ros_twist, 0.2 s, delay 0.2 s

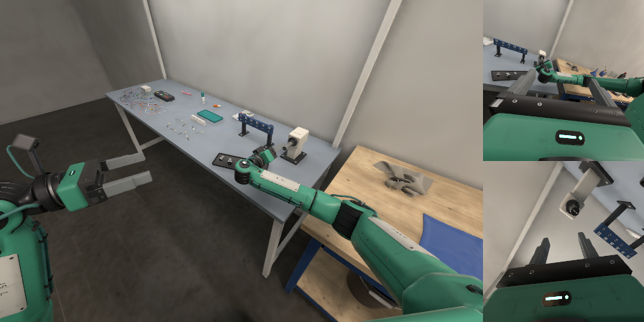R 747 -226 176, 66 -75 -1, 51 46 -73, 59. L 443 174 384, 44 -89 -7, -86 -45 26, 110. Camera 139 -8 646, 75 -8 -66, -11 -99 0

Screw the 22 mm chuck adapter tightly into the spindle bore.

finished: true
